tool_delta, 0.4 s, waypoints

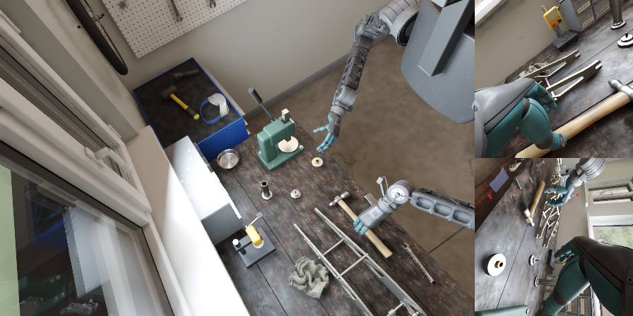R 159 1077 728, -75 64 -13, 10 -7 -99, 96, tips 15 -12 123, 21 106 124, 4 106 125, -13 107 122. L 286 1172 365, -1 100 0, 86 1 51, 49, tips 15 -15 124, 21 -79 125, 4 -80 125, -12 -80 122. Base. Camera 1243, -17 83 53, 98 20 0

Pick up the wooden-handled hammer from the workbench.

R499500500501500501500i500500500r500500500 L495504503500500500501t500500500i500500500m500500500r500500500 B500500500
